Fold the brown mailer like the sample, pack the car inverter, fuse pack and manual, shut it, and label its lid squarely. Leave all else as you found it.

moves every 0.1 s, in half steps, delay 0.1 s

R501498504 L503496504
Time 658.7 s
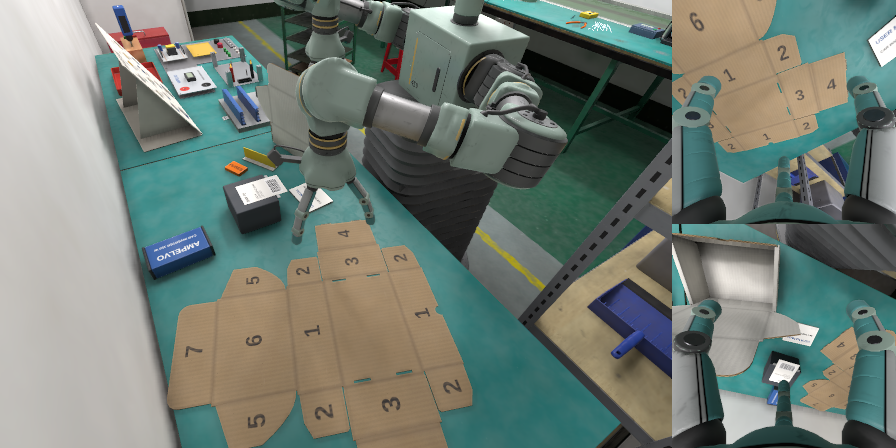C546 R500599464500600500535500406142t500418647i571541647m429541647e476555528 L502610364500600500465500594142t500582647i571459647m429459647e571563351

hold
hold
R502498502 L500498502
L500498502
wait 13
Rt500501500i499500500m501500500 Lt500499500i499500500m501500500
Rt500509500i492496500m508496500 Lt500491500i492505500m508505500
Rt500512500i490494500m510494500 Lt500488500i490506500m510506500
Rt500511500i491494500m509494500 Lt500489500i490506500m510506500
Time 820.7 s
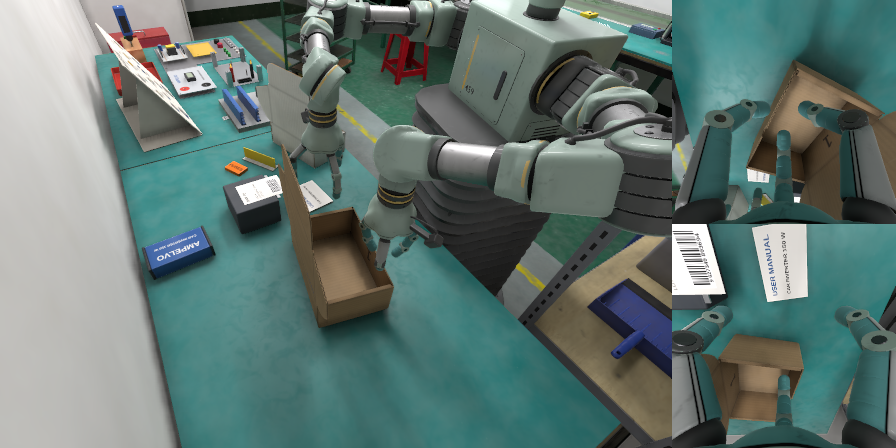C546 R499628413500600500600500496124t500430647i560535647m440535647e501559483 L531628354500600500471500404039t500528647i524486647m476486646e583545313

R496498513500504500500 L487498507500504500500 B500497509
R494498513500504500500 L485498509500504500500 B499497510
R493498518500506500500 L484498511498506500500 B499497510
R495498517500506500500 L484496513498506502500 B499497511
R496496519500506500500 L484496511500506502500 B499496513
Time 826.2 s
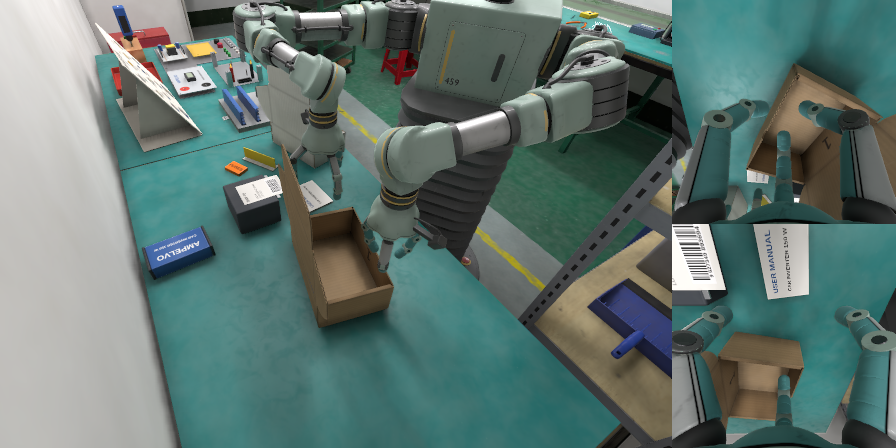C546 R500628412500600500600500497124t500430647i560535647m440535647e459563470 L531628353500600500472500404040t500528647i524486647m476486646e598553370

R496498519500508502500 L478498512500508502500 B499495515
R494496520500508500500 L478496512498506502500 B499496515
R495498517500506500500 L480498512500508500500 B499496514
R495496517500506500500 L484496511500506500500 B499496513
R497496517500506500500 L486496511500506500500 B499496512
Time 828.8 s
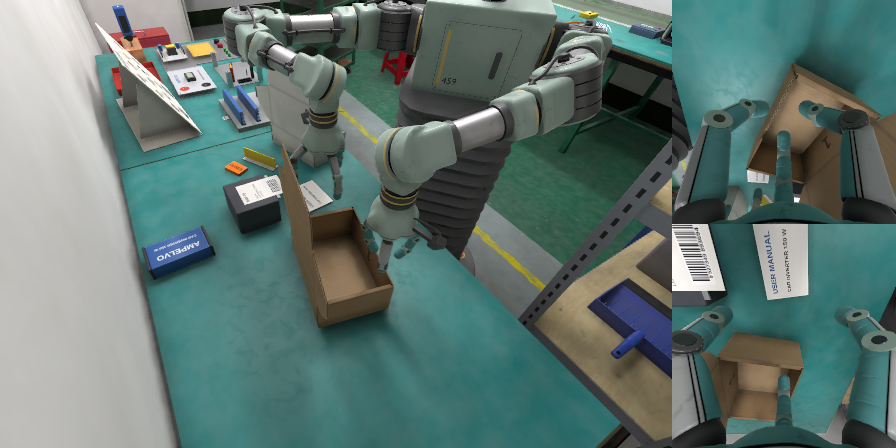C546 R500628413500600500600500500124t500430647i560535647m440535647e455563466 L532628352500600500471500404040t500528647i524486647m476486646e598555378

R462496554501454506500 L555496457
R433496566501454506500 L557496456500502500500
R417496565501454506500 L555498457
R406498553501454506500 L555498457
R401498538501454506500 L553498457
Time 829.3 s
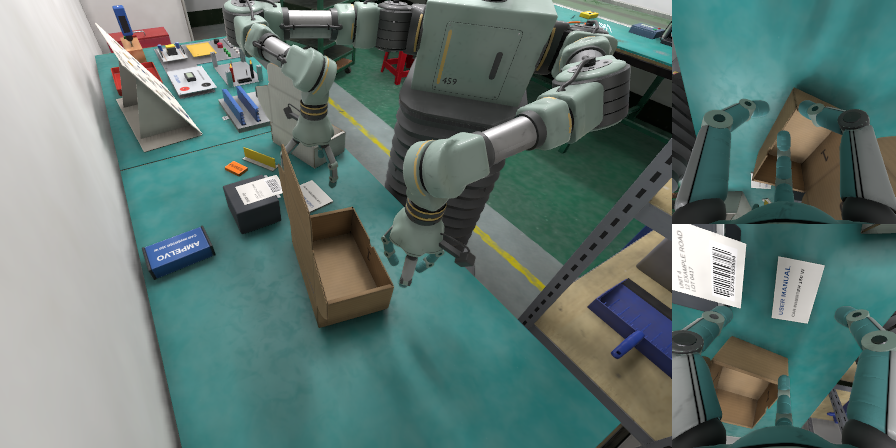C546 R489628423496600500595504531124t500430647i560535647m440535647e452562483 L542628343500600500470500404040t500528647i524486647m476486646e605554374

R396498522503452506500 L541498468
R394496509503452506500
R393496492501452506500
R396496478501454506500
R403498462502454508500
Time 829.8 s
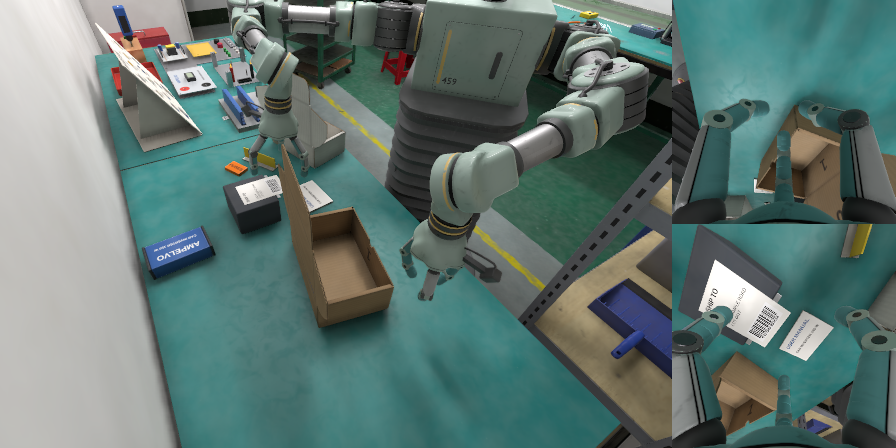C546 R467628426493600499579506561124t500430647i560535647m440535647e451563494 L548628338500600500470500404040t500528647i524486647m476486646e609555372

R412498448502454508500e501486461
R420498432502452508500
R425498421499452506500
R428498414499452506500
R430498412499454506500
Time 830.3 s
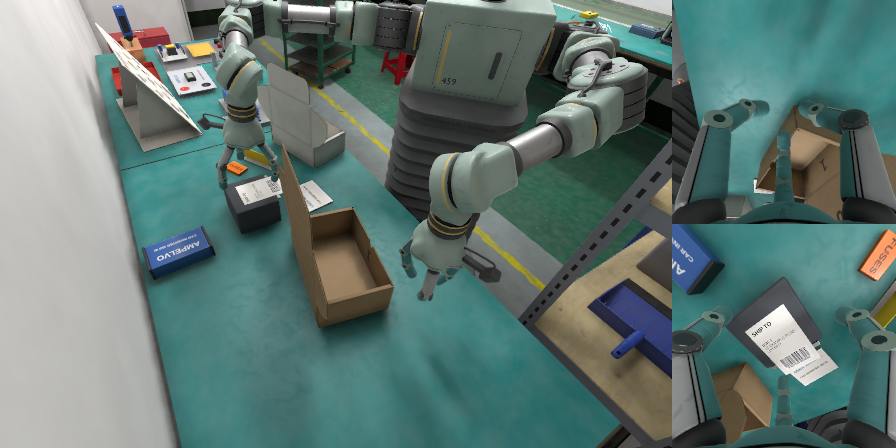C546 R449628413490599497555508583124t500430647i560535647m440535647e452560484 L548628337500600500470500404040t500528647i524486647m476486646e609555372

R431498409502454508500
R431498409502454508500
R431498409500454508500
R431500409499454506500
R431504409499454506500
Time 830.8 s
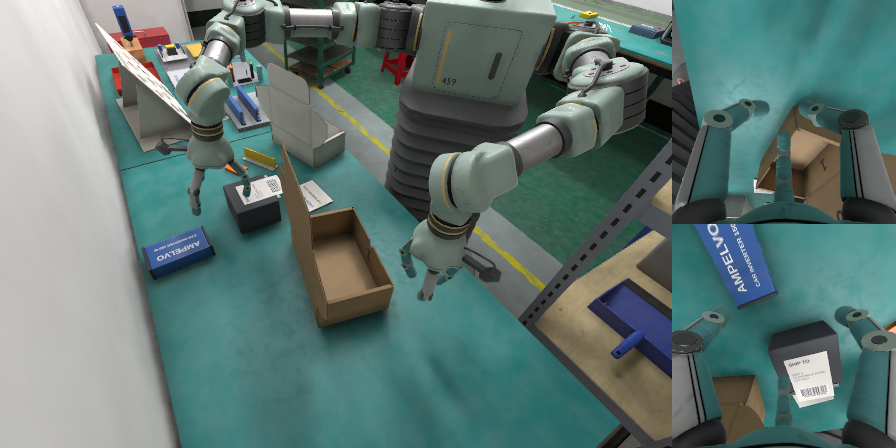C546 R434629394487599495525509596124t500430647i560535647m440535647e455560465 L548628337500600500470500404040t500528647i524486647m476486646e609554372

R434514413499454506500
R447546429499462506500
R464572452501474506500
R481566475501486504500
hold
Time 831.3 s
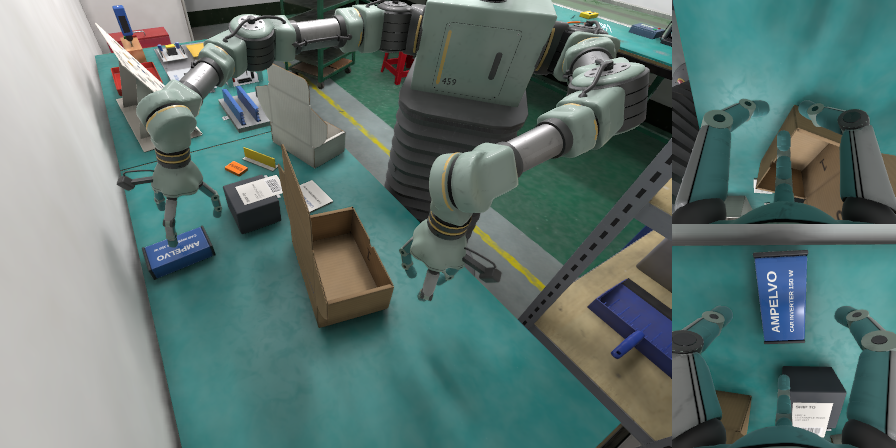C546 R422637379486599492498508600124t500430647i560535647m440535647e463568446 L548628337500600500470500404040t500528647i524486647m476486646e609554372

R500510500
hold
hold
hold
hold
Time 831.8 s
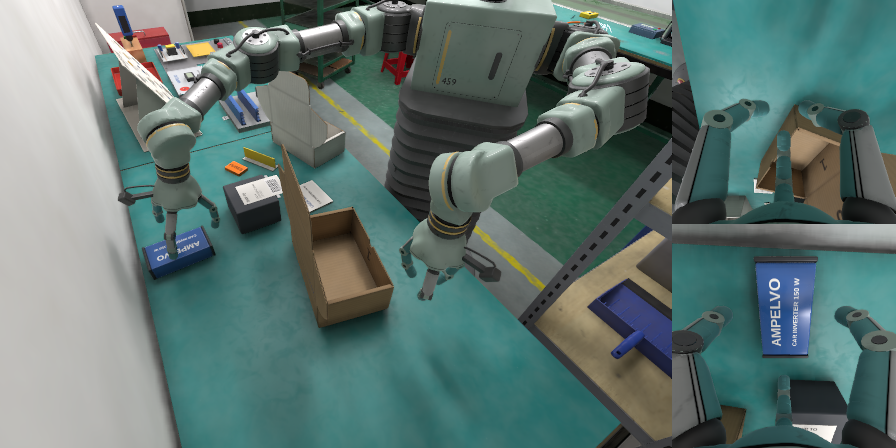C546 R421640378485599491497508600124t500430647i560535647m440535647e463569445 L548628338500600500470500404040t500528647i524486647m476486646e609554372

hold
R507496503 L507498503
R509494502 L509498502
L509498502
hold
hold
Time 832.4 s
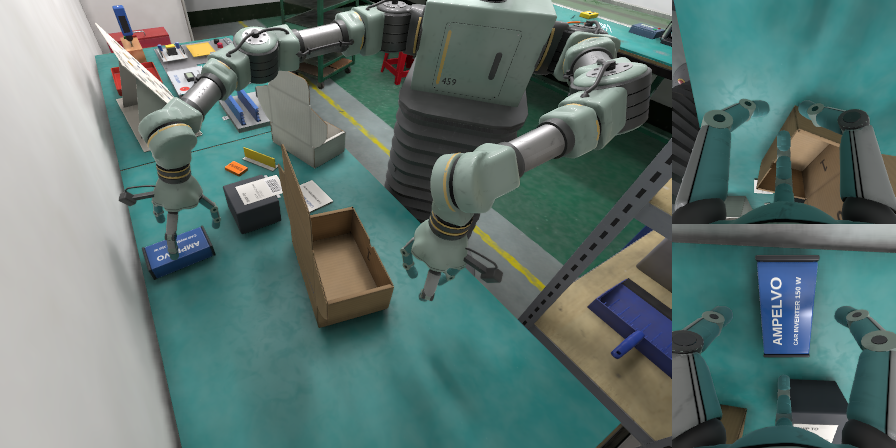C546 R422640378485599491497508600124t500430647i560535647m440535647e463569445 L549628337500600500470500404040t500528647i524486647m476486646e609554372

R503518504
R503542504
R504560501
R504564501
R504552501
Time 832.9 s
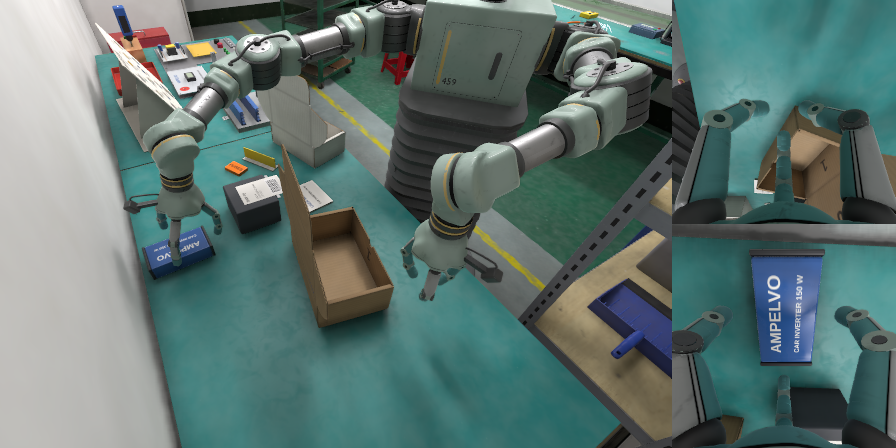C546 R422649378486599491497508600124t500430647i560535647m440535647e465574443 L548628337500600500470500404040t500528647i524486647m476486646e609554372

R505540505
R505520503
hold
R505500503
hold
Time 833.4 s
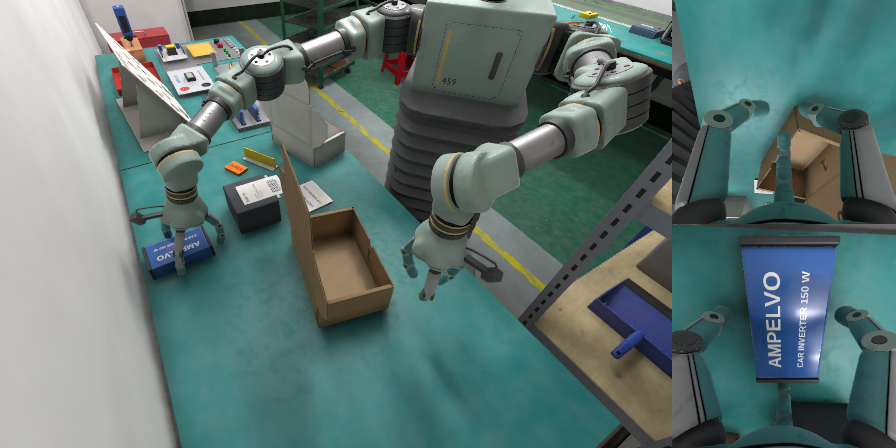C546 R422654378486599491497508600124t500430647i560535647m440535647e466577442 L549628338500600500470500404040t500528647i524486647m476486646e609554372

Rm499500500
hold
Rt500506500i497498500m503498500
hold
Ri497498500m504498500
Rt500502500i497498500m505497500
Ri496498500
Rt500501500m505497500
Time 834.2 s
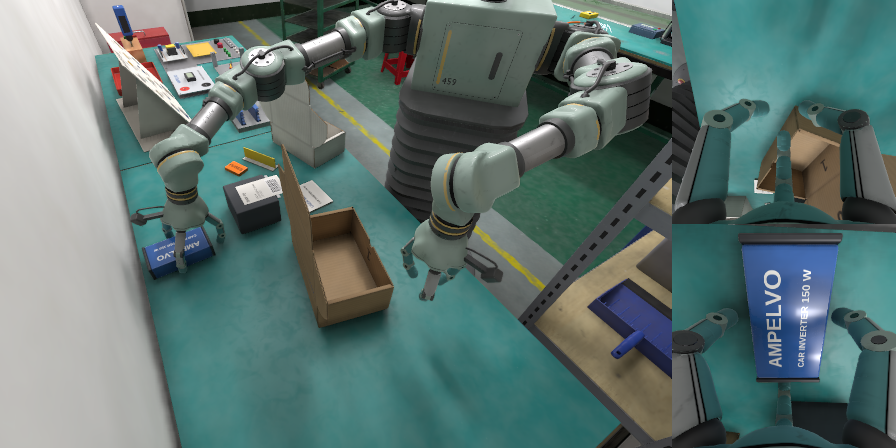C546 R422654378486599491497508600113t500436647i555532647m443533646e466577442 L549628338500600500470500404040t500528647i524486647m476486646e609554372

Rt500502500i496498500m505497501
Rt500503500i496498500m506496501
Rt500503500i496498500
Rt500503500i496498500m505497500
Rt500503500i496497500m504497500
Rt500503500i496497500m504497500
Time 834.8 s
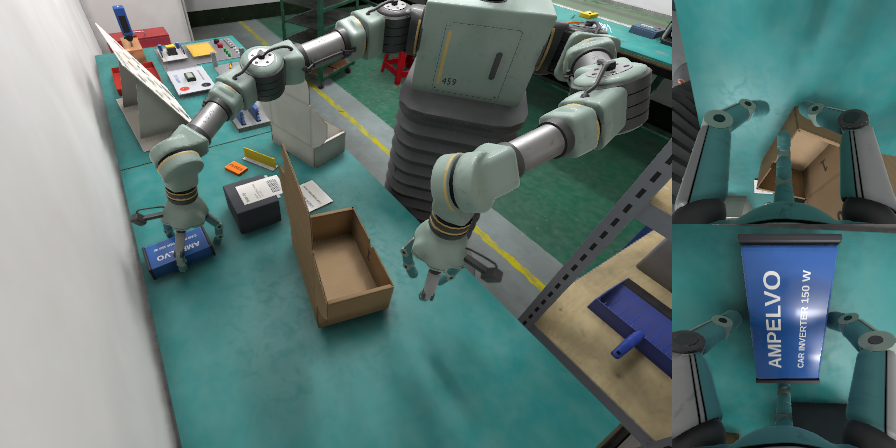C546 R422654378486599491497508600101t500441647i549529647m449529646e466577442 L548628337500600500470500404040t500528647i524486647m476486646e609554372

Rt500503500i496497500m505497500
Rt500503500i501500500m505498500
Rt500503500m505498500
Rt500503500m501500500
Rt500503500
Rt500503500
Rt500504500
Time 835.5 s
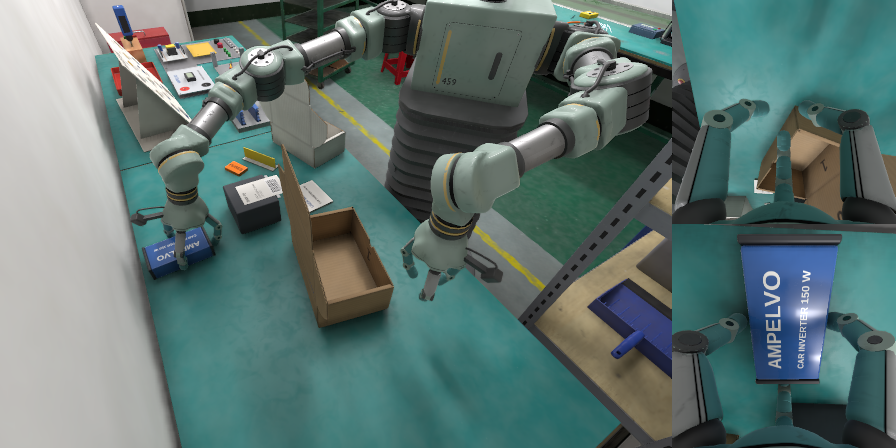C546 R422654378485599491497508600093t500447647i549528647m453527646e466577442 L549628337500600500470500404040t500528647i524486647m476486646e609554372

Rt500504500
Rt500504500
Rt500505500
Rt500505500
Rt500505500
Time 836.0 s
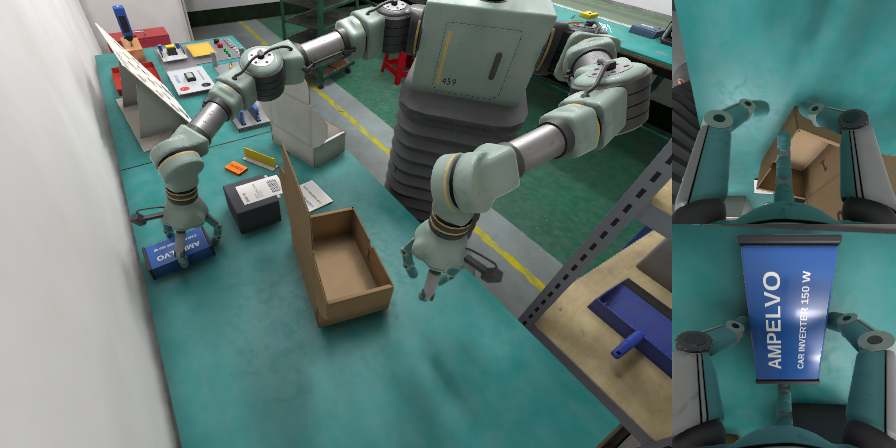C546 R422654378485599491497508600089t500454647i549529647m453528646e466577442 L549628337500600500470500404040t500528647i524486647m476486646e609554372

Ri494496500m507496500
Rt500513498i481489498m519488498
Rt500522494i469482494m531482493
Rt500525493i467481492m533481491
Ri470480493m530483492
Ri471478492m527485492
hold
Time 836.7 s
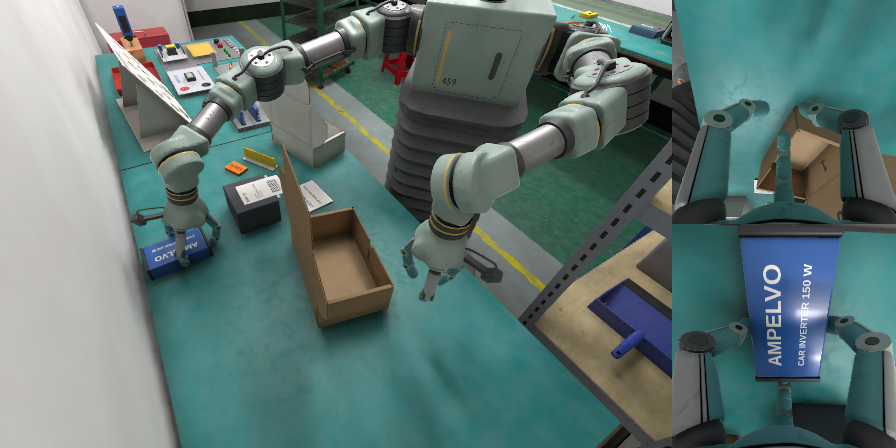C546 R422654378485599491497508600080t500456646i545528647m459524646e466578442 L548628337500600500470500404040t500528647i524486647m476486646e609554372

hold
hold
Ri471477492
R505492505 L505496503
hold
Ri472476492
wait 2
